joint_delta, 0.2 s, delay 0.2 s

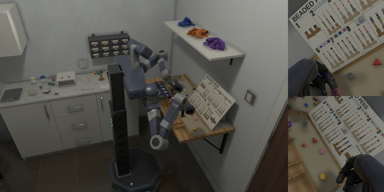R joints 92 63 -48 129 93 -101 -1, 320 -291 1066, 0 0 -100, 87 49 0, 13, tips 17 27 106, 18 66 108, 6 43 74, -10 40 66, -21 39 59. L joints 16 102 -87 119 67 -99 107, 389 20 1034, 0 0 -100, -99 -11 0, 3, tips 18 -34 106, 19 -58 108, 6 -45 65, -10 -42 58, -22 -41 53. Torso joints 578. Base. Camera -297 -1358 2062, 23 79 -57, 96 -28 0

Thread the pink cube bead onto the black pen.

R500500500501500500501500i500500500m500500500r500500500l500500500 L309536466425556458616498t501497499i500503498m500500500r500500500l500500500
